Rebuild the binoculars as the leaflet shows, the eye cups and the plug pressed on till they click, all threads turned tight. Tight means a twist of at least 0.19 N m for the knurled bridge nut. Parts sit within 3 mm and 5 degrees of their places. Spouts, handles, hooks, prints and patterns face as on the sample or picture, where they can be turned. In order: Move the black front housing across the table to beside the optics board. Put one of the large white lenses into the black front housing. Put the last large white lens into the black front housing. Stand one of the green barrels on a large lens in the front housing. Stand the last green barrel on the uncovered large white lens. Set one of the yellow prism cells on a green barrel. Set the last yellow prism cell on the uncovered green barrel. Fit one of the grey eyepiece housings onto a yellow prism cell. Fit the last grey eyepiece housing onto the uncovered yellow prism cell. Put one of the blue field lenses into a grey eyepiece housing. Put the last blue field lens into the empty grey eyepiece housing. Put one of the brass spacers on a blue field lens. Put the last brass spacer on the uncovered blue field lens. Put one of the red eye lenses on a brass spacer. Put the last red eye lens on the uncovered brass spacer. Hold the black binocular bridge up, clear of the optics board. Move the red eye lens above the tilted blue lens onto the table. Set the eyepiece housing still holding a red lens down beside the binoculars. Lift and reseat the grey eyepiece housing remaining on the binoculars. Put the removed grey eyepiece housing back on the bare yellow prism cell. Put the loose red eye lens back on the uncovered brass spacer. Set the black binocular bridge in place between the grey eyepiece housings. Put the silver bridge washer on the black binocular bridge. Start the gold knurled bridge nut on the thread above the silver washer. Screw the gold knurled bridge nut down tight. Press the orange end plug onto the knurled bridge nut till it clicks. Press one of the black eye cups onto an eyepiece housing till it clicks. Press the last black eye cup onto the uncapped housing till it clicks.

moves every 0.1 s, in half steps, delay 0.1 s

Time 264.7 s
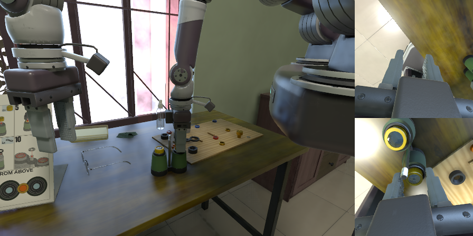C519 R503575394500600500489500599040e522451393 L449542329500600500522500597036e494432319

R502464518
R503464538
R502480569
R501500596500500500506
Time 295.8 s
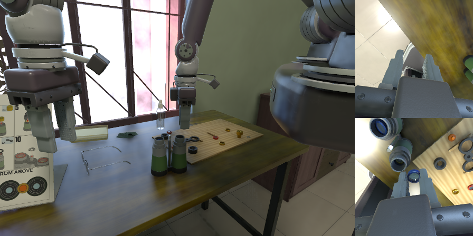C519 R506560399500600501489499599022e532438396 L449542328500600500522500597036e494432319

R494514483
R498512496
R501504499500500500500
hold
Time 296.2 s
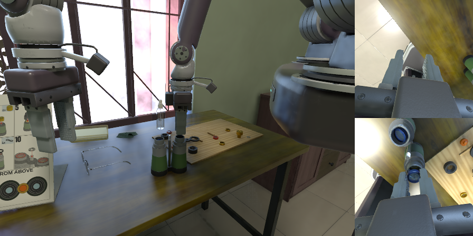C519 R503562394500600500489500599022e530440393 L449542329500600500522500597036e494432319

hold
hold
hold
R503500503
hold
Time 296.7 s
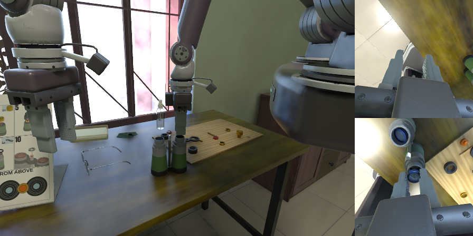C519 R503562394500600500489500599022e530440392 L449542329500600500522500597036e494432319

hold
hold
R503506500
R501512501
R501514501
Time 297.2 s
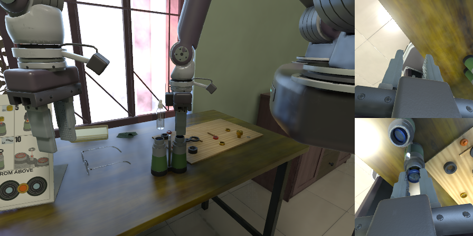C519 R503562394500600500489500599022e530441393 L449542329500600500522500597036e494432319

R501512501500500500514
hold
hold
hold
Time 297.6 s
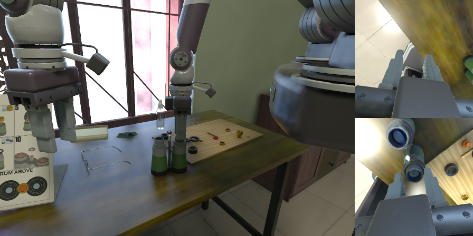C519 R503565394500600500489500599036e529443393 L449542329500600500522500597036e494432319

R504496501
R504488501
R507476504
R519472518
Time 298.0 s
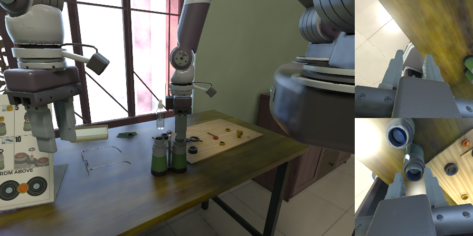C519 R503564394500600500489500599036e529442393 L449542329500600500522500597036e494432319

R537476534
R555496553
R567514567500500500504
R572532572
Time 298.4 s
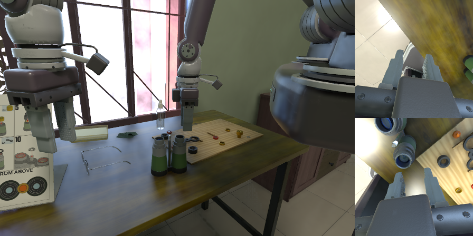C519 R510560401500600500489500599036e533437398 L449542328500600500522500597036e494432319

R574540573
R574546570
R572548569
R571550568e522544580
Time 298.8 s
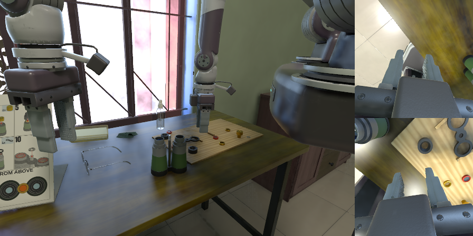C519 R524568416500600500489500599040e535442412 L449542329500600500522500597036e494432319

R569548569e529546584
R567546567e532546581
R563544561e533544579
R555538553501500501500
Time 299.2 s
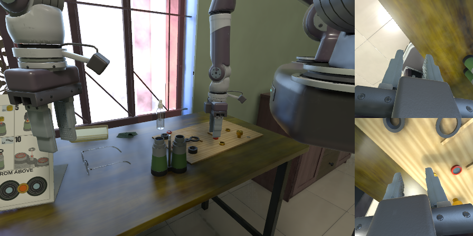C519 R539579430500600500489500599040e541452429 L449542329500600500522500597036e494432319

R541532541
R525526523
R513520509
R503510503
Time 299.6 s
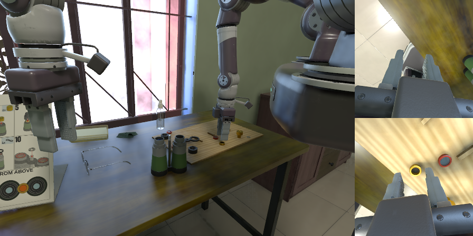C519 R548586439499600500489500599040e547459440 L449542329500600500522500597036e494432319

hold
hold
hold
hold
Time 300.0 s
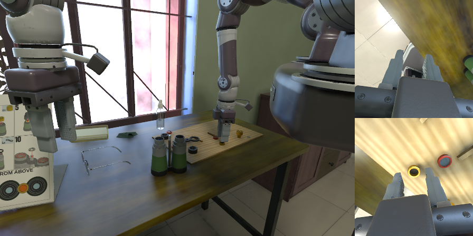C519 R548587439500600500489500599040e547460441 L449542329500600500522500597036e494432319

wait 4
R501510499
R503520497
R503522500
R503518500
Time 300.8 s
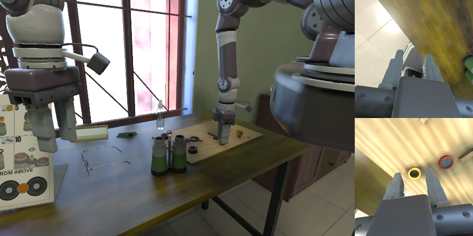C519 R548589439500600500489500599040e546463441 L449542329500600500522500597036e494432319

hold
R501502499
hold
R501498499500500500460
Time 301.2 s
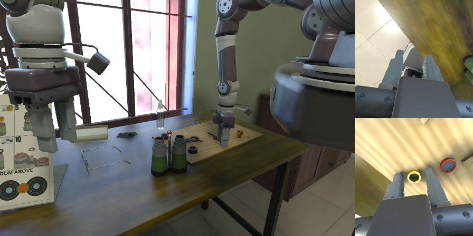C519 R548592439500600500489500599040e546465442 L449542329500600500522500597036e494432319

hold
hold
hold
R501492499
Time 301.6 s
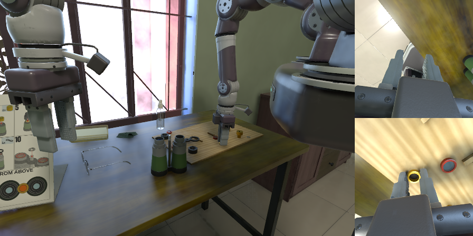C519 R548592439500600500489500599022e546465441 L449542329500600500522500597036e494432319

R499480499
R488464489
R471450476
R452444458
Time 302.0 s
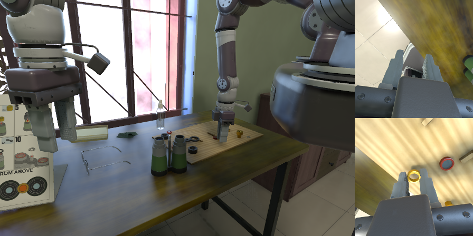C519 R546587438500600500489500599022e546461440 L449542329500600500522500597036e494432319

R437444445
R425446437
R422448437
R422448437
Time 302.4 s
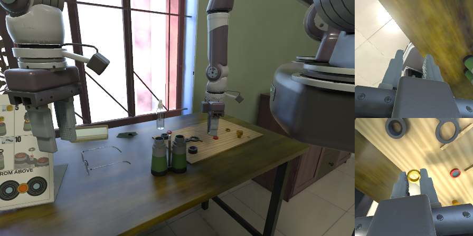C519 R532575426500600501489499599022e538450425 L449542329500600500522500597036e494432319

R425448437
R425450437
R421450435500500500500
R419454434
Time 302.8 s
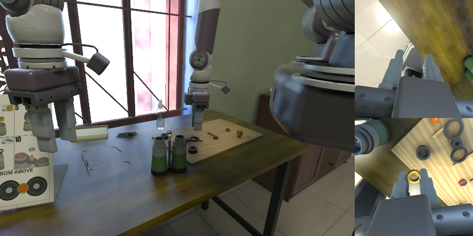C519 R516565413500600501489499599022e534441409 L449542329500600500522500597036e494432319

R418460433
R418472433
R418486433
R427500441
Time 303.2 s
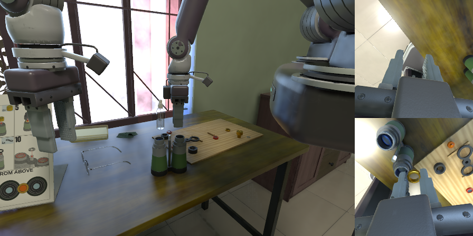C519 R499558399500600501489499599022e531438397 L449542329500600500522500597036e494432319

R441510452
R460516466
R479518484
R494514495
